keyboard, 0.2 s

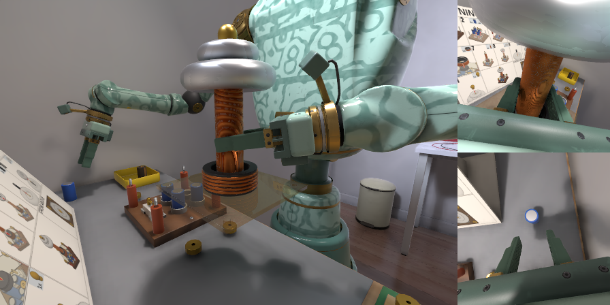R -431 161 597, -28 91 -29, -71 0 71, 43. L -1 58 324, -94 17 29, 30 1 96, 42. Base. Camera 1046, 0 23 97, 100 2 0

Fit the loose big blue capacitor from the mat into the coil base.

R> a25 r1 s23 k3 q1 j3 L> x10
